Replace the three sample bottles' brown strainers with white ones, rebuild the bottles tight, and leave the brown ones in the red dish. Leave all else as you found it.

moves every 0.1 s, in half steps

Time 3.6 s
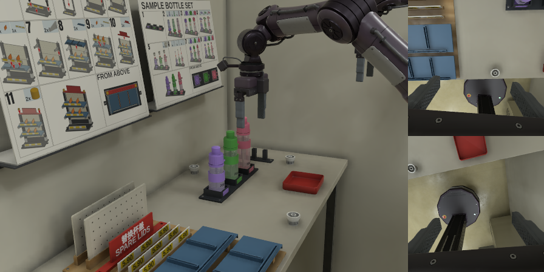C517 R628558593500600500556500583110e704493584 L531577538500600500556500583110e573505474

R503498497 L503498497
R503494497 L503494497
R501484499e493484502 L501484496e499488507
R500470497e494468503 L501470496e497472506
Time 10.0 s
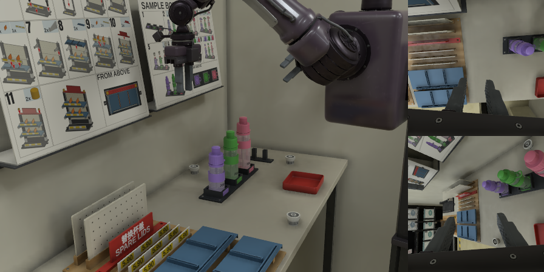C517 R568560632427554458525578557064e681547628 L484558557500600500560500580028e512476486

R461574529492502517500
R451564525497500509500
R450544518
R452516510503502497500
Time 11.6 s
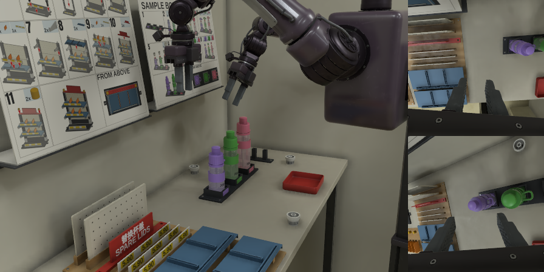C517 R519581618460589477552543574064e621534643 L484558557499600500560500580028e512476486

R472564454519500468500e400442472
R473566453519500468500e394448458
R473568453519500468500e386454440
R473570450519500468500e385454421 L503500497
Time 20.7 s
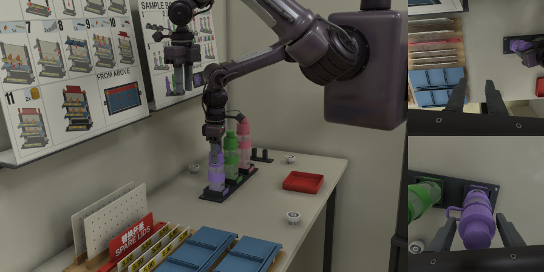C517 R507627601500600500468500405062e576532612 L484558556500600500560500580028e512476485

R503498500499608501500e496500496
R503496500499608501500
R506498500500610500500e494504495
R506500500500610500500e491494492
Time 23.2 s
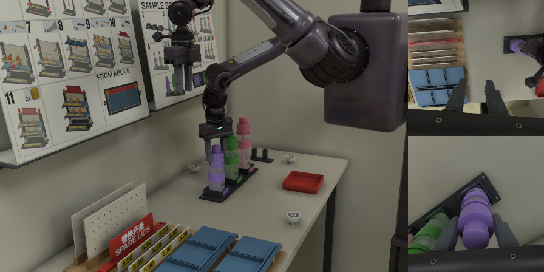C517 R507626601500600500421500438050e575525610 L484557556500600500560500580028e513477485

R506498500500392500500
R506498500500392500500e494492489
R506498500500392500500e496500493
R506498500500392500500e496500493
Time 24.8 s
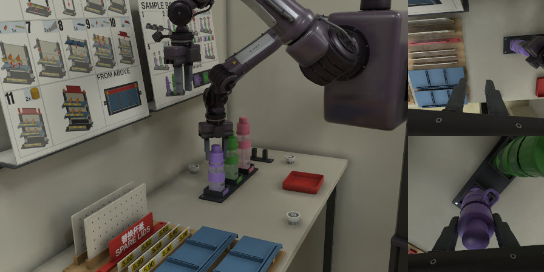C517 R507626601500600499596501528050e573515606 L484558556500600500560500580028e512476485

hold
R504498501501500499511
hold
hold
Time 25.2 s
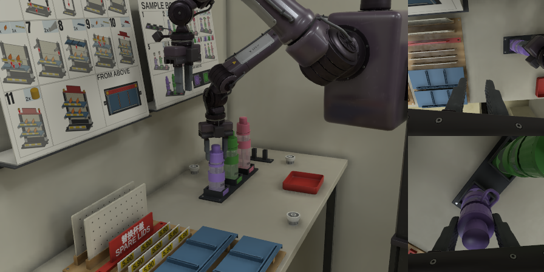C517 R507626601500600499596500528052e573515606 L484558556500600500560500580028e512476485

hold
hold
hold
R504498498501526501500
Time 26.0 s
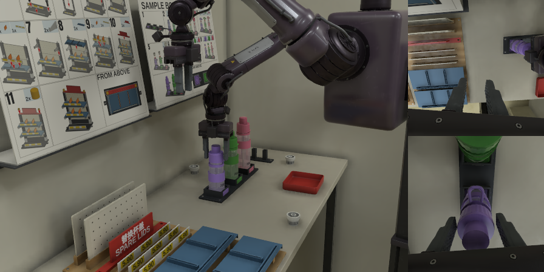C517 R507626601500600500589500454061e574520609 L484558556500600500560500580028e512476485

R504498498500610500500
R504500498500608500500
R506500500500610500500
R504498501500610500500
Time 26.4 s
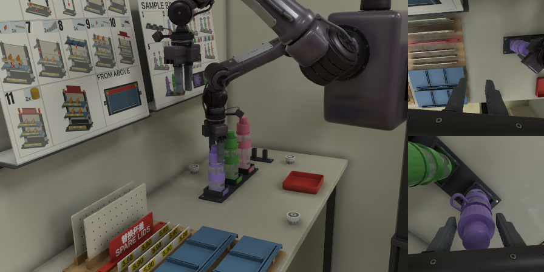C517 R507626601500600500525500403061e575527611 L484558556500600500560500580028e512476485

R503498500499610501500
R504498498499608501500e499520501
R506498500500608500500
R503498500500610500500e494506492
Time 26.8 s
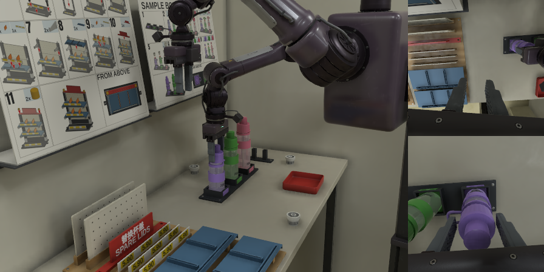C517 R507626601500600500446500416061e577531613 L484558556500600500560500580028e512477485

R503500500500610500500e493500490
R504498498500608500500e491498492
R506498500500608500500e494502495
R503498500500610500500e497504492
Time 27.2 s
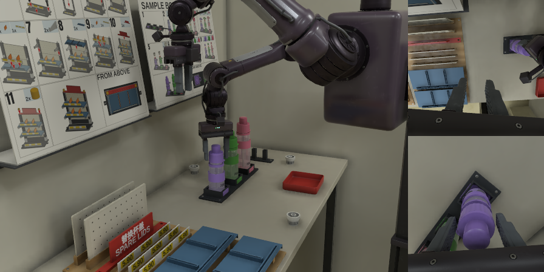C517 R507626601500600500401500484061e576531612 L484558556500600500560500580028e512476485

R506500500500610500500e496502493
R506498500500584500500
R504498501500540500500
R503498500500510500500
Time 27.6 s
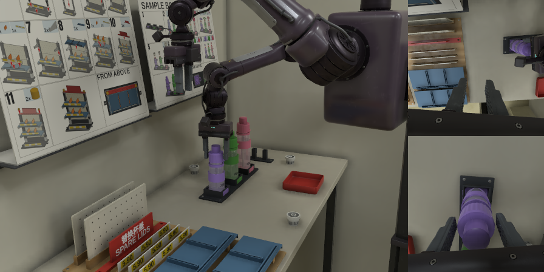C517 R507626601500600500405500532061e576531612 L484558556500600500560500580028e512476485

R504498498
hold
R504498501500500500460
R504498501500500500460
R504498498500500500460
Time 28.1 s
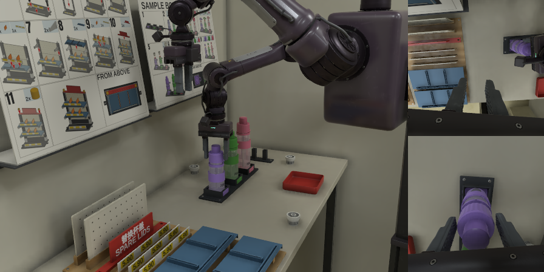C517 R507626601500600500405500533054e576531612 L484558556500600500560500580028e512476485

R504498498500500500460
R504498498500500500490
R506498500500500500490
R504498501499476501490
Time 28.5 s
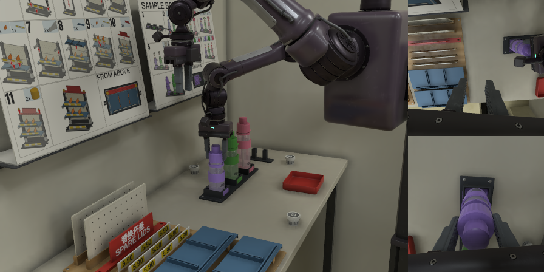C517 R507626601500600500405500530050e576531612 L484558556500600500560500580028e512476485

R504498501499432501500e496480493
R504498498501402501500
R504498498501394501500
R504498498500392500500
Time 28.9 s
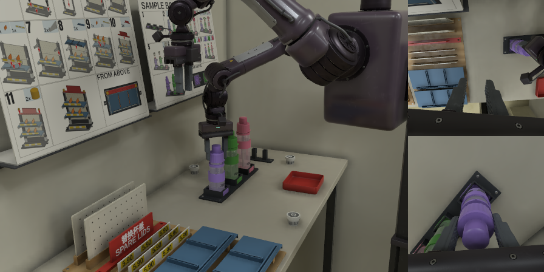C517 R507626601500600500408500460050e576526611 L484558556500600500560500580028e512476485

R504498501500392500500
R506498500500392500500
R506498500500394500500
R506498500500394500500e494496489
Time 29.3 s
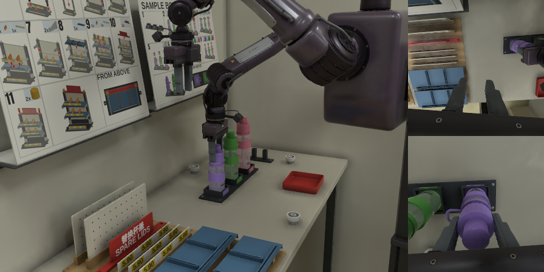C517 R507625601499600500467500406050e575520609 L484558556500600500560500580028e512476485

R506498500501392499500e494506492
R506498500501392499500e494506492
R504498501501394499500e494504492
R506498503500394500500e496504493
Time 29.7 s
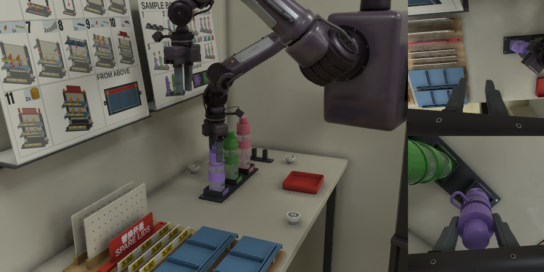C517 R507625601499600500546500411050e575520609 L484558556500600500560500580028e512476485

R506498503500392500500e496504493
R506498503501392499500e494508492
R504498501503392500500e496506493
R504498501503392500500
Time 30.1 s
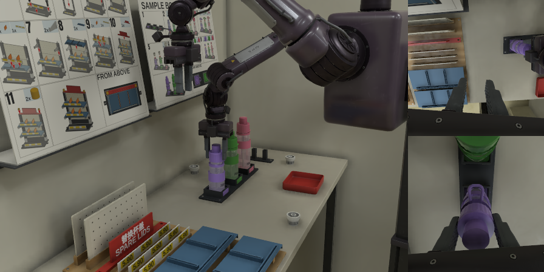C517 R507625601499600499596500473050e575520609 L484558556500600500560500580028e512476485

R504498501503392500500e491488483
R504494501501416499500
R504486501500460500500
R503478500
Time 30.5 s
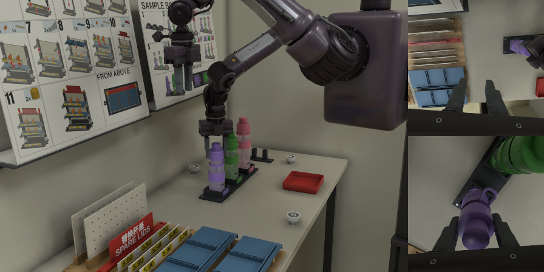C517 R507623601500600500598500521050e574516607 L484558556500600500560500580028e512476485

R504476498
R504482498
hold
hold
hold
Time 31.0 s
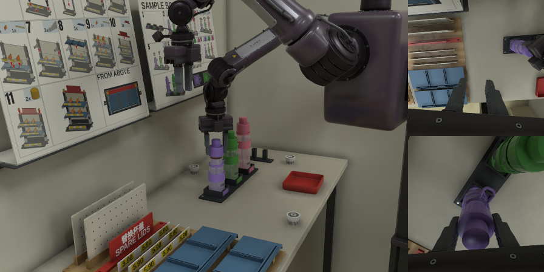C517 R507621601500600500598500521050e575514608 L484558556500600500560500580028e512476485

hold
R504476501
R506456500
R510446495
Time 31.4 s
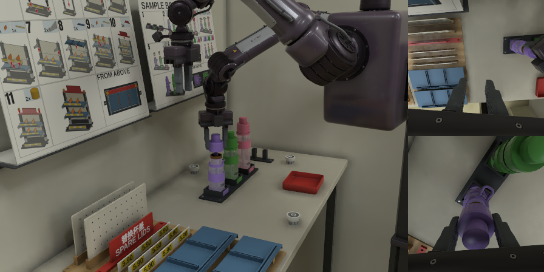C517 R507615601500600500598500521050e576511608 L484558556500600500560500580028e512476485

R517452488
R533478474500498500500
R553512459
R564538450500496500500
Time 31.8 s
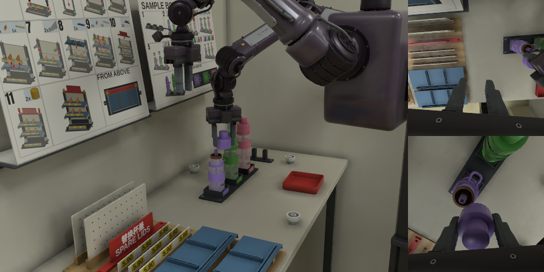C517 R515613594499600501598500522050e579506611 L484558556500600500560500580028e512476485

R565552449499496499500 L506502503
R565560446499496499500 L513520518500510500500
R564564450 L521542536500520500500
R561568453500496500500 L530562553500528500500
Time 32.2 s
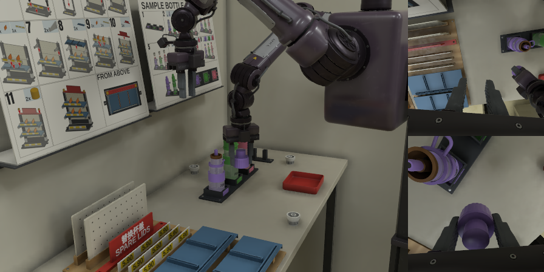C517 R529627583500600500597500524050e580511615 L487564561500600500568500574028e511478489

R560570457 L534572563500532500500e481540564
R555576462500496500500 L537576565500534500500e484544570
R549580469 L537576565500536500500e487548573
R533578479499498501500 L539576564501536501500e489554572
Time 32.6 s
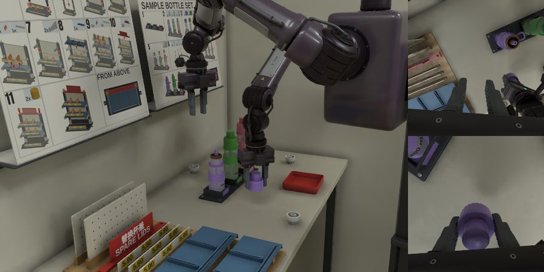C517 R539642576500600500596499527050e578521614 L493579574500600500583500556028e508487503

R519572488499498501500 L537576563501534501500
R510558495500498500500e496552493 L536576564500534500500
R504544498e503550500 L536576564500536500500
R503530500e503536500 L539576564501536501500
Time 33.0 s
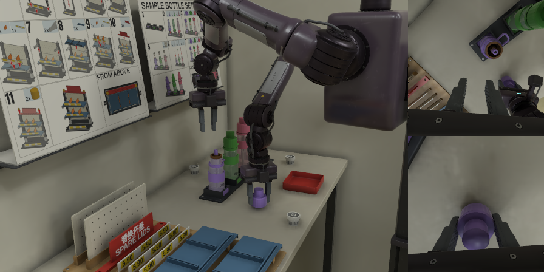C517 R541656574501600500596500528050e577533613 L502599591500600499596500528028e510497519

R503520500 L536572561501534501500e522564570
R503508500 L530560550501528501500
L521544536501520501500
R501498499 L512522519501510501500
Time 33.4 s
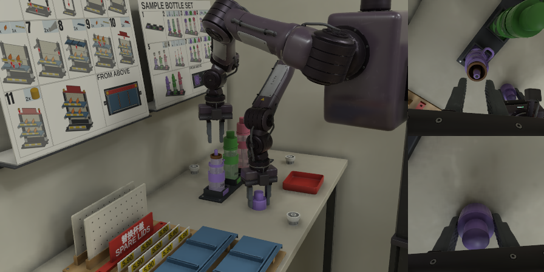C517 R541658574500600500596500528050e577535612 L507611601499600500600501509028e514508531

hold
L500498497501500499500
L501498496
L503498497500500500500
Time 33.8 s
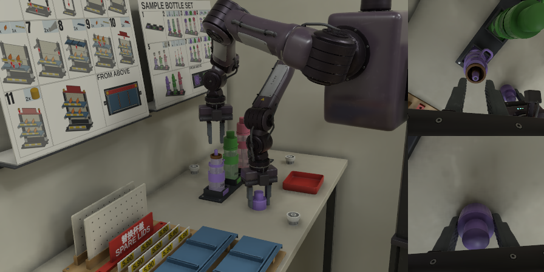C517 R541658574500600500596500528050e577535612 L507611601500600500600500509028e515508532

hold
R501500499 L501498499
R500500497
hold
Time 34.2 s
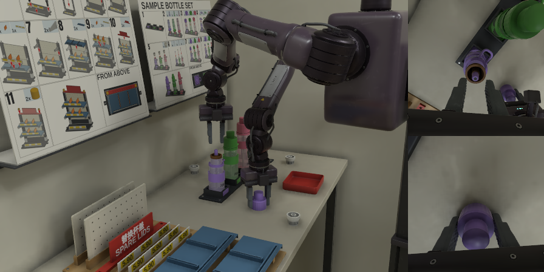C517 R541658574500600500596500528050e577535612 L507611601500600500600500509028e515508532

hold
hold
R501500499500500500512
hold
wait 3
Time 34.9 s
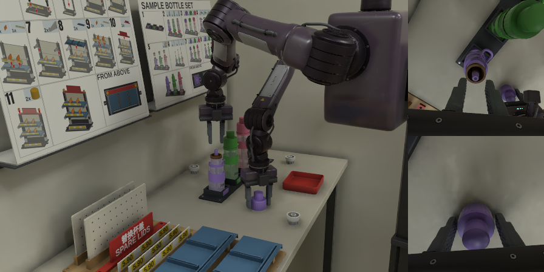C517 R541658574500600500596500528062e577535612 L507611601500600500600500509028e515508532

hold
R501488499 L503510497
R503472500 L501534496e496534507
R503454500 L501546496e495546509
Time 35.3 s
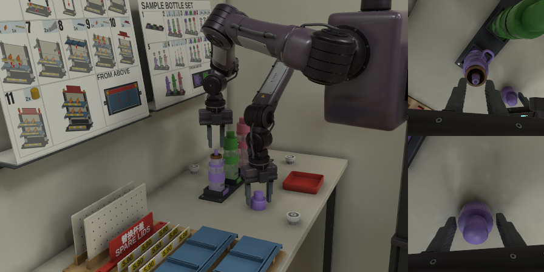C517 R541654574500600500596500528062e577533613 L507616601500600500600500509028e514511533

R500438500 L500542497
R501434499 L501528499
R503440497
R504458498 L503500497
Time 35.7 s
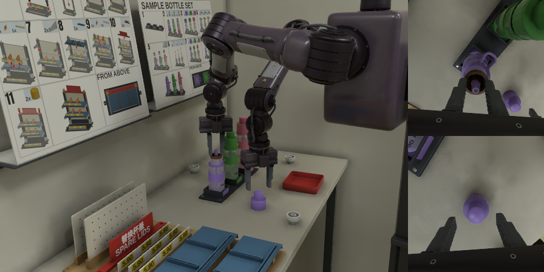C517 R541641574500600500596500528062e579524616 L507621601500600500600500509028e514516534

R503482500
R501496499
hold
hold
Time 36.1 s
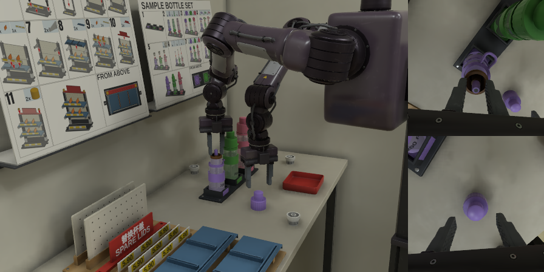C517 R541640574500600500596500528062e579523616 L507621601500600500600500509028e514516534

L503498497500500500481
L503498497
hold
hold
hold
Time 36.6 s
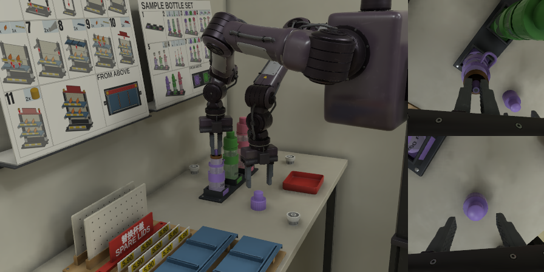C517 R541640574500600500596500528062e579523616 L507621601500600500600500509012e514516534

hold
L501490499
L501474499500500500497
L503454497
